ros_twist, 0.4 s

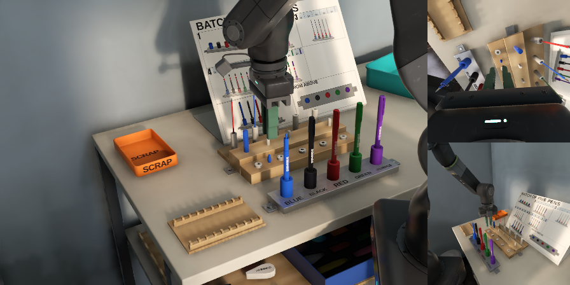R 366 -244 103, 0 0 -100, 43 -90 0, 15. Camera 257 629 550, 22 -85 -47, -97 -21 -7

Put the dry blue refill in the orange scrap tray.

twist: {linear: {x: -0.054, y: 0.127, z: 0.149}, angular: {x: -0.01, y: -0.01, z: -1.20}}
gripper: {position: 0.015}
